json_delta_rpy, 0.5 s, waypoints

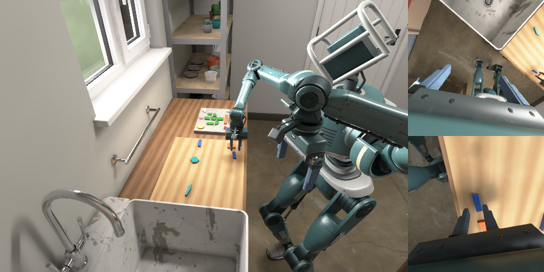R 294 -333 64, 0 0 -100, 96 -28 0, 30. L 381 239 451, 0 0 -100, 0 -100 0, 110. Base. Camera 713 625 887, -20 -79 -58, -96 27 -3

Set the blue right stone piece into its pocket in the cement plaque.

{"right": {"position": {"x": 3.1, "y": 2.6, "z": -7.2}, "rotation": {"roll": 0.1, "pitch": -0.1, "yaw": 0.4}}, "left": {"position": {"x": -0.1, "y": -0.1, "z": 0.0}}, "base": {"forward": 0.1, "left": 0.2, "turn_left": 0.0}}
